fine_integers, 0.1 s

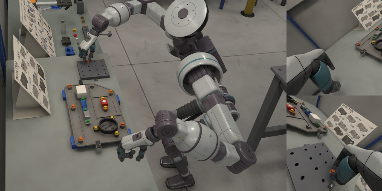R 677 -286 41, 0 0 -100, 82 58 0, 2, tips 21 40 153, 24 71 155, 9 54 89. L 518 665 194, 1 -1 -100, -100 2 -1, 29, tips 22 -24 153, 22 -92 155, 9 -54 92. Base. Camera 717 1616 1348, -17 -75 -64, -98 14 10
67694,-28561,4088,14459,27859,11,169,2129,4017,15283,2431,7083,15479,882,5368,8927,51821,66464,19359,21933,-22470,235,2900,2160,-2397,15310,2161,-9250,15480,877,-5424,9245,0,0,0

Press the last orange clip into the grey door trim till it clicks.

67691,-28564,4488,14465,27869,-25,30,2221,4794,15124,2519,6308,15300,882,5368,8527,51826,66452,19371,21934,-22471,233,2900,2131,-2368,15310,2157,-9207,15408,875,-5432,9264,-3,5,3
